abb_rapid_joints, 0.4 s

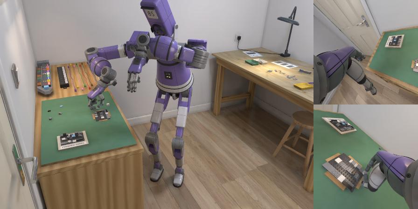R joints 93 74 -76 129 39 -87 97, 466 -321 34, 2 2 -100, 77 -64 0, 3, tips 18 33 106, 18 59 107, 6 44 66, -10 41 59. L joints 132 16 -78 99 66 -98 79, 532 -39 250, 0 0 -100, -100 0 0, 96, tips 15 12 123, 21 -106 124, 4 -106 125, -13 -107 122. Torso joints 365. Base. Camera 1662 457 766, -84 -28 -46, -31 95 0
T_ROB_R: MoveAbsJ [93.3,74.1,-75.6,128.5,39.2,-86.7,96.9], vmax, fine, tool0;
T_ROB_R: g_MoveTo 3.0;
T_ROB_R: Set_thumb [17.7,33.4,106.0];
T_ROB_R: Set_index [18.3,59.1,107.3];
T_ROB_R: Set_middle [6.4,43.7,66.3];
T_ROB_R: Set_ring [-9.6,41.1,59.3];
T_ROB_L: MoveAbsJ [132.2,16.2,-77.7,99.1,66.0,-97.9,78.6], vmax, fine, tool0;
T_ROB_L: g_MoveTo 96.0;
T_ROB_L: Set_thumb [15.1,12.0,123.1];
T_ROB_L: Set_index [21.1,-105.7,124.2];
T_ROB_L: Set_middle [4.0,-106.3,125.3];
T_ROB_L: Set_ring [-12.5,-106.9,121.6];
Set_torso [364.7];
Set_base [0.0,0.0,0.0];

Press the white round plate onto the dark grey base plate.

T_ROB_R: MoveAbsJ [96.1,56.2,-78.1,124.1,38.5,-103.4,111.9], vmax, fine, tool0;
T_ROB_R: g_MoveTo 0.3;
T_ROB_R: Set_thumb [17.7,34.4,104.8];
T_ROB_R: Set_index [18.4,56.9,106.0];
T_ROB_R: Set_middle [6.3,43.7,66.7];
T_ROB_R: Set_ring [-9.6,41.1,59.2];
T_ROB_L: MoveAbsJ [132.3,16.1,-77.7,99.1,66.1,-98.0,78.6], vmax, fine, tool0;
Set_base [-0.1,0.0,0.0];
